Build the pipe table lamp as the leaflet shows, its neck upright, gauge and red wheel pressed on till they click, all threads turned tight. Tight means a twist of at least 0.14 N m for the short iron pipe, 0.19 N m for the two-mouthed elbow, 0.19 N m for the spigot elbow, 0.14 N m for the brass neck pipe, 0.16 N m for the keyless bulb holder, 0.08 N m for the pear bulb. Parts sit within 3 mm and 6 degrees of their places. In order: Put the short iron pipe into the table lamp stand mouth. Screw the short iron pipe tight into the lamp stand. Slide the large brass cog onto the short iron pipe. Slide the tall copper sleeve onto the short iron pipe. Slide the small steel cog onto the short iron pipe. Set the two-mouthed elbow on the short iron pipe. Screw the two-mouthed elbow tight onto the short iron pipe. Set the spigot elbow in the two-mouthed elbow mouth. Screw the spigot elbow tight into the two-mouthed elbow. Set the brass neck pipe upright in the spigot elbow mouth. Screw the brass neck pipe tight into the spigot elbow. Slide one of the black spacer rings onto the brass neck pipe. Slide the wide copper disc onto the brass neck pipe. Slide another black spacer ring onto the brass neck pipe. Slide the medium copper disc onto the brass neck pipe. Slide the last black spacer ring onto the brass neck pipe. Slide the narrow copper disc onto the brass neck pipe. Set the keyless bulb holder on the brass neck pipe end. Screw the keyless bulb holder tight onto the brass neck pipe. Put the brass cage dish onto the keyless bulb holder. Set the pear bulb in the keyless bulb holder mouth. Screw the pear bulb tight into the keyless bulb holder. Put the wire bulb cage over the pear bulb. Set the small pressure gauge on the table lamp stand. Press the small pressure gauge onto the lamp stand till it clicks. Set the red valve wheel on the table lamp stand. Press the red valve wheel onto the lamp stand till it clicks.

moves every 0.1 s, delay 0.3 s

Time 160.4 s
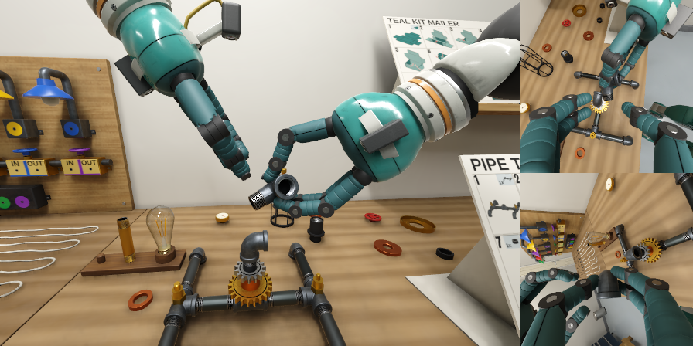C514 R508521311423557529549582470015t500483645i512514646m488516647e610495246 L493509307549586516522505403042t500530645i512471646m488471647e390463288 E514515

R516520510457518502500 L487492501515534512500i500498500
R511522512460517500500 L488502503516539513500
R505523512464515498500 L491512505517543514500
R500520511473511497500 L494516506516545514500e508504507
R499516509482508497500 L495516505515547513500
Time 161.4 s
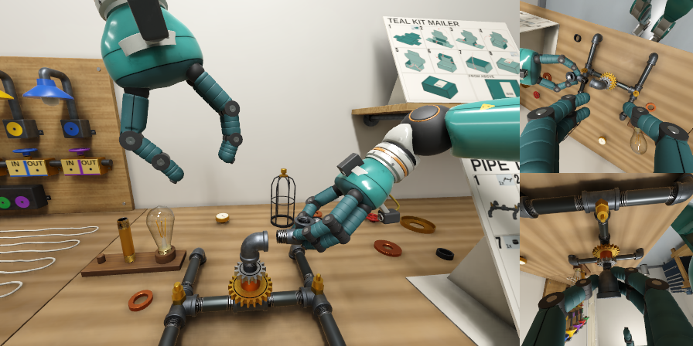C514 R518541320424565492506495400015t500483645i512514646m488516647e595497258 L482512310528596509408529472046t500532645i512469646m488469647e392462289 E514515

L495516506506549511500
L495517506505550510500
L494517506504550509500
L494518505502547509500
L494518506501544508500
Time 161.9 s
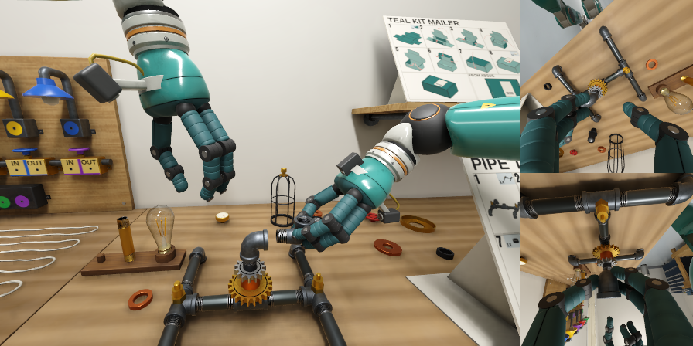C514 R518541320424565492507496400015t500483645i512514646m488516647e595497258 L479520312513599504421508561046t500532645i512469646m488469647e398465294 E514515

L495516505500534506500e507504503
L496512504500523504500
L498506502500512502500
hold
hold
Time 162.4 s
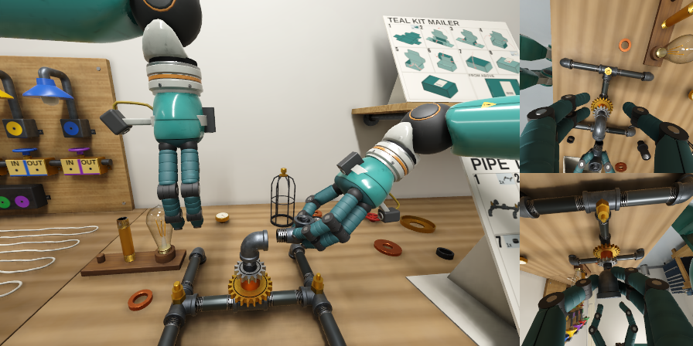C514 R518541320424565493506496400015t500483645i512514646m488516647e595497258 L476529315501600500485500599046t500532645i512469646m488469647e403470296 E514515

hold
hold
R495501498499500501500
R491503496
R492503496499499501500
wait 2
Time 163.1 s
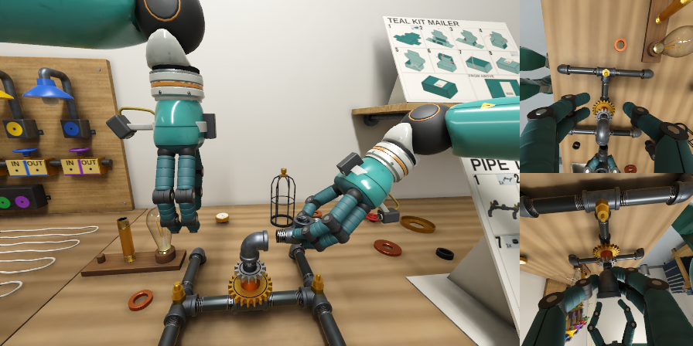C514 R517541320424564492506496400015t500483645i512514646m488516647e595497258 L476530316500600500492500600046t500532645i512469646m488469647e404470296 E514515

hold
R498500500500501500500
R495500500499502500500
R496500500
hold
R498499500t500524488i500480491m500478490
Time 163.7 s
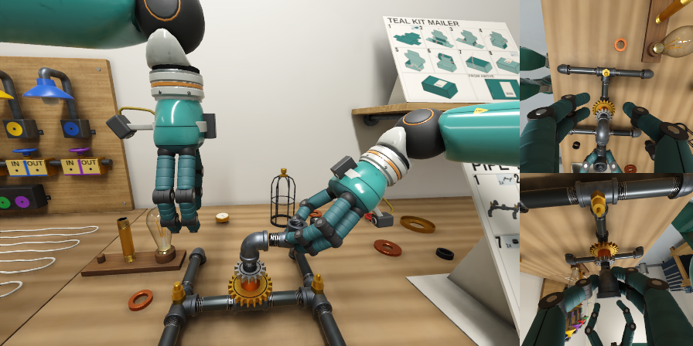C514 R515542319423564492507495400015t500483645i512514646m488516647e594498258 L476530316500600500492500600046t500532645i512469646m488469647e404470296 E514515

hold
hold
R499500500i500481491
R500501499
R500500498
R500499498t500519492i500485494m500483493
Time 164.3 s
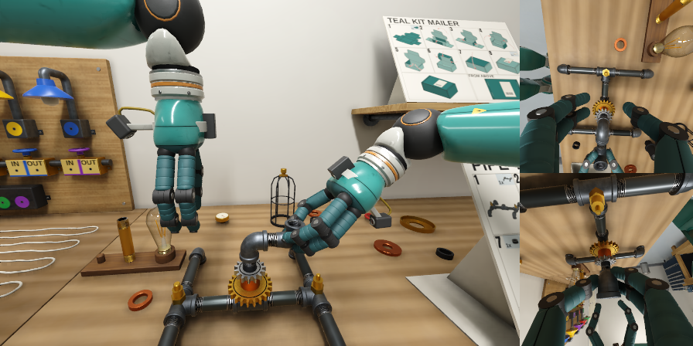C514 R514542319423564492506494400014t500483645i512514646m488516646e594498258 L476530316500600500492500600046t500532645i512469646m488469647e404470296 E514515

R500498498t500517493i500487495m500485494
R500498498500500500500
R500498499t500520491i500485494m500483493
R500497500t500523490i500483493m500481492
R500497501t500525488i500481492m500479491
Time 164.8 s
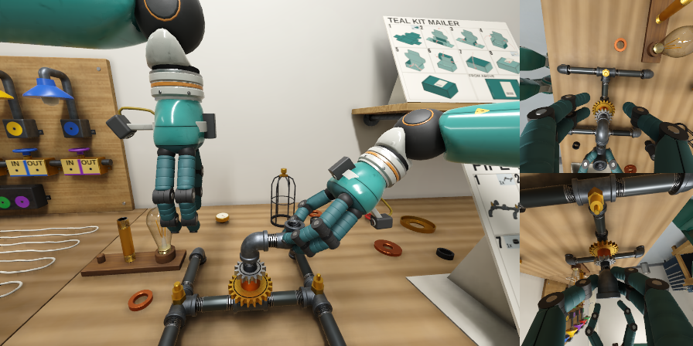C514 R514542318423564492505494400015t500483645i512514646m488516646e595498258 L476530316500600500492500600046t500532645i512469646m488469647e404470296 E514515

R500498501
R500499502
R500499502t500523489i500483492m500481491
R500500502t500518493i500487495m500485494
R500501502
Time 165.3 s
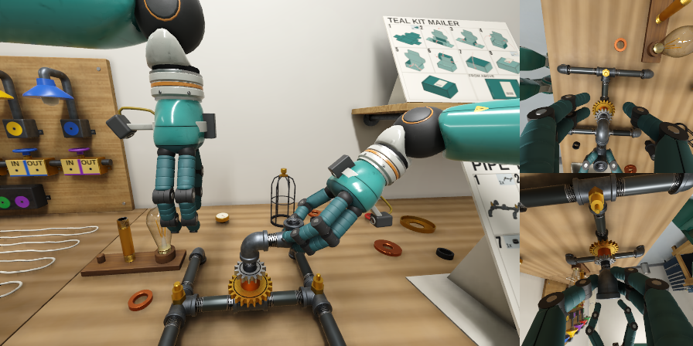C514 R514541318423564492505494400015t500483645i512514646m488516647e594498258 L476530316500600500492500600046t500532645i512469646m488469647e404470296 E514515

R500501501i500488495
R500501500t500520491i500487495m500484493
R501501499t500522490i500485494m500482492
R501501498t500518492i500487495m500484493
R501500498
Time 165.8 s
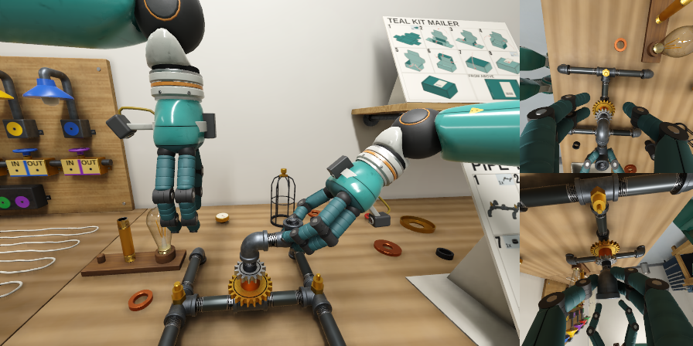C514 R514542319423564492506494400015t500482646i512513646m488516647e593498258 L476530316500600500492500600046t500532645i512469646m488469647e404470297 E514515

R501499499i500488495
R500499499t500520491i500487495m500484493
R499499499t500522490i500485494m500482492
Rt500521490i500486494
Rt500522490i500485494
Rt500521490i500486494
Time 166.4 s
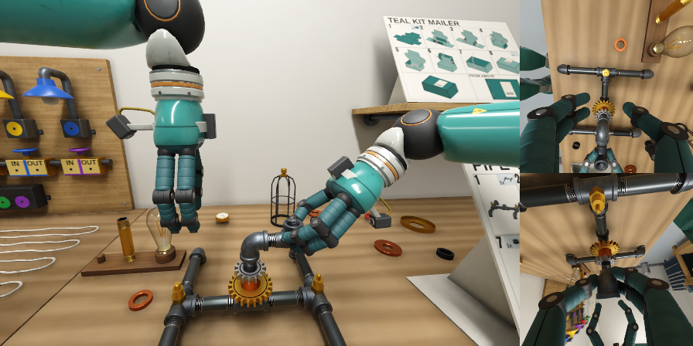C514 R514542319423564492505494400015t500482645i512513646m488516647e594498258 L476531316500600500492500600046t500532645i512469646m488469647e404470296 E514515

Rt500522490i500485494
R500499499499500500500t500526487i500482492m500479490
R500499500493500500500
R501499501487500499500
R502499501484499499500 L500500500
R503499501485500499500
R503499501491500499500
hold
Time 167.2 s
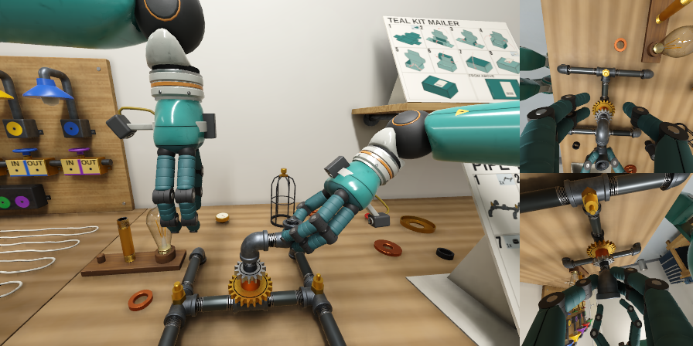C514 R514542319424563484505482402014t500483645i512513646m488515646e591497260 L476530316500600500492500600046t500532645i512469646m488469647e404470296 E514515

R503498500499500500500
hold
hold
R502498500
R501498500t500520491i500487495m500484493
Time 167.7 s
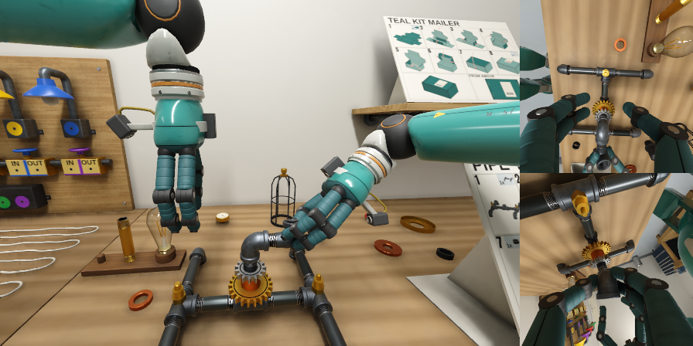C514 R514542319424561477505470405014t500483645i512513646m488515646e585496263 L476530316500600500492500600046t500532645i512469646m488469647e404470296 E514515

Rt500507497i500496498m500494498
Rt500499500i500501500m500501500
Rt500498500i500502500m500502500
R501499500t500498500i500503500m500503500
Rt500497500i500504500m500504500
Rt500489499i500514500m500512499
Rt500487499i500515500m500512499
Rt500492500m500509500
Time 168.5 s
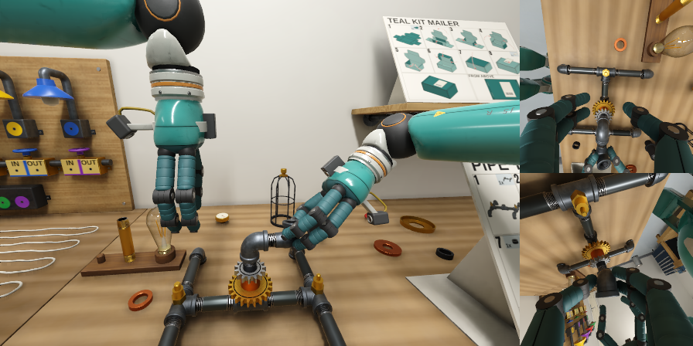C514 R514542319424561477505470405021t500479646i512516646m488519647e585496264 L476530316500600500492500600046t500532645i512469646m488469647e404470296 E514515

Ri500505500
R501499500
R508493502
R516487505
R522482507
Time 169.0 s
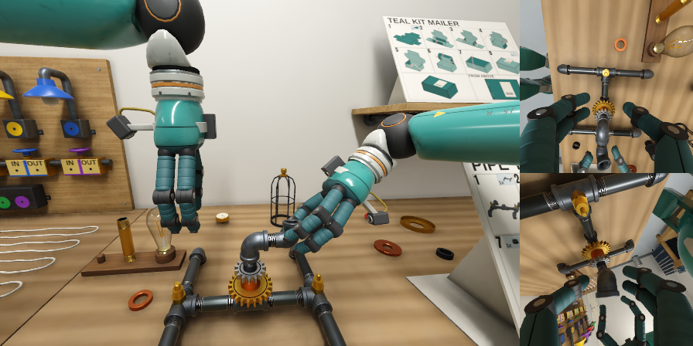C514 R514542319424561477505470405046t500467646i512531646m488530647e585496264 L476531316500600500492500600046t500532645i512469646m488469647e404470297 E514515

R524479506t500496500i500504501m500505500
R522478501t500490500i500510501m500510500
R517479495501500501500t500491500i500510500
R509484488503502503500
R501490483505505504500m500503500
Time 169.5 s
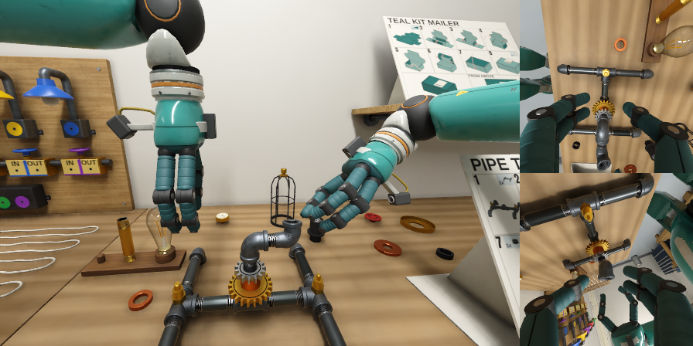C514 R524533321424561477505470405050t500466646i512533647m488533647e587492263 L476531316500600500492500600046t500532645i512469646m488469647e404470296 E514515

R497495483506506505500i500501500
R496499486507507506500
R496506488508508507500
R497512488510510508500
R498517486512511509500e525521465
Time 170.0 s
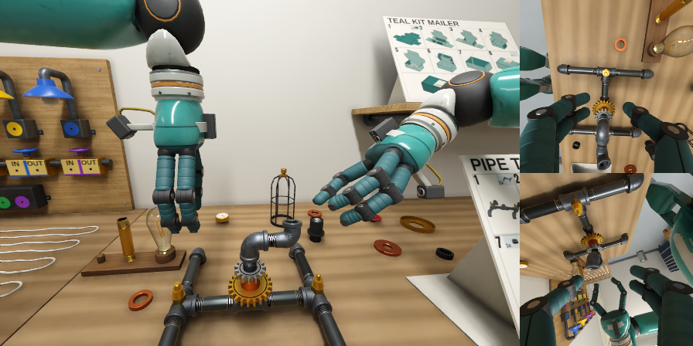C514 R526527315419558488500478402065t500458646i512541647m488541647e601491255 L476530316500600500492500600046t500532645i512469646m488469647e404470297 E514515

R498519483512511509500
R498520481509509507500
R499521481506506505500
R499519484
R499515488
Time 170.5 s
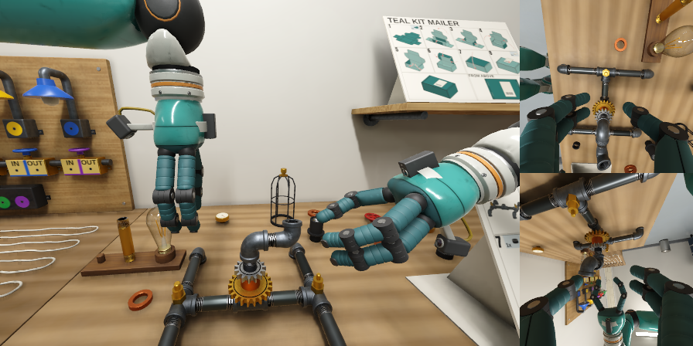C514 R524534307412545514483497402066t500458646i512541647m488541647e614501238 L476530316500600500492500600046t500532645i512469646m488469647e404470297 E514515

R499508493500500500500
hold
hold
hold
R492500500
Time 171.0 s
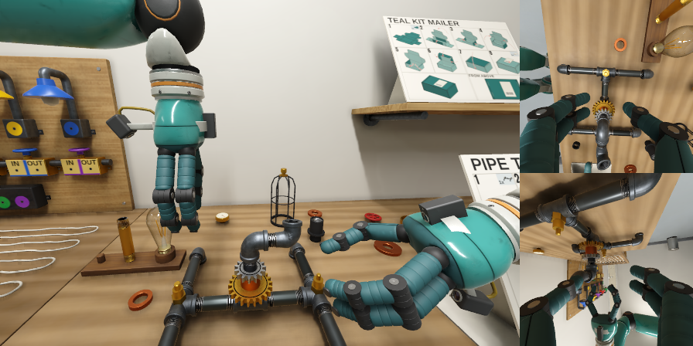C514 R524542301411542519479500402066t500458646i512541647m488541647e617508229 L476530316500600500492500600046t500532645i512469646m488469647e404470297 E514515

R483501499
R479501499
R481499499
R488492503
R496485508
R499485512
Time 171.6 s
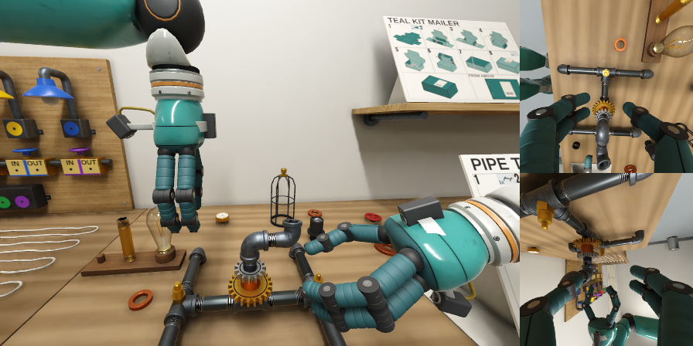C514 R517542301411542519479500402066t500458646i512541647m488541647e615508231 L476530316500600500492500600046t500532645i512469646m488469647e404470297 E514515

R499488516
R499494519
R499500521
R499507519
R498512516t500498500
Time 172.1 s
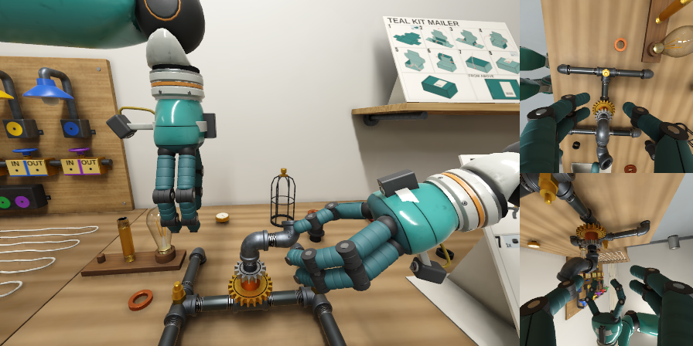C514 R515536307411542519479500402065t500459646i512541647m488541647e613505237 L476530316500600500492500600046t500532645i512469646m488469647e404470297 E514515

R498517511
R499520506
R500520499
R501519493
R501516487
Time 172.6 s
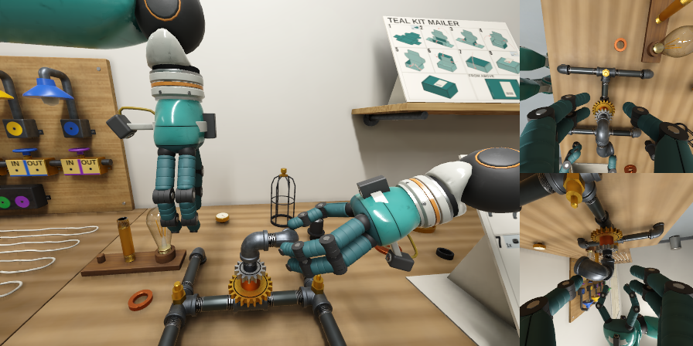C514 R514541315411542519479500402066t500458646i512541647m488541647e607509242 L476530316500600500492500600046t500532645i512469646m488469647e404470297 E514515

R500511483
R501505481
R501500480t500502500
R501494481
R500488483t500503500
